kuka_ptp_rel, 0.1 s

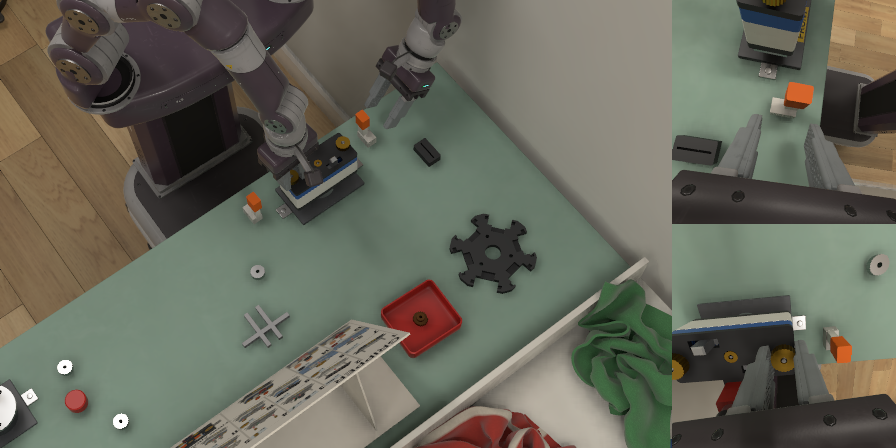R joints -34 19 31 105 0 25 -153, 343 -1 110, 0 -1 -100, 11 -99 1, 24. L joints 32 23 45 106 52 36 9, 308 223 60, 1 -54 -84, -100 -2 0, 46. Torso joints 677. Base. Camera 1168 -433 1833, -37 23 -90, 58 81 -3

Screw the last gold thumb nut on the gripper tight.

R: PTP_REL {A1 0.10, A2 0.06, A3 0.00, A4 -0.14, A5 0.31, A6 0.23, A7 12.37}
R: GRIP(20.3)
